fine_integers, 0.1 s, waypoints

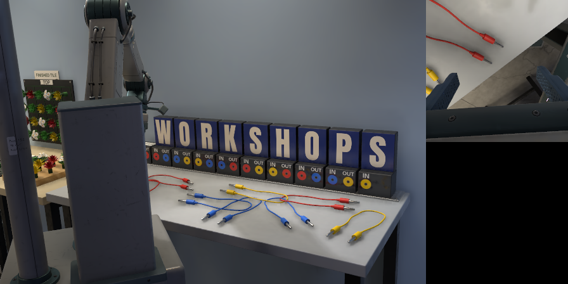R 449 -112 1024, -27 16 -95, -96 -16 24, 110. Base. Camera -924 31 1371, 93 -27 -23, -29 -96 -5
44910,-11198,102449,23062,-19945,-4823,11000,0,0,0

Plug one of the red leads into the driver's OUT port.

46423,-10622,100116,26074,-16489,-5885,11000,-11,0,-1
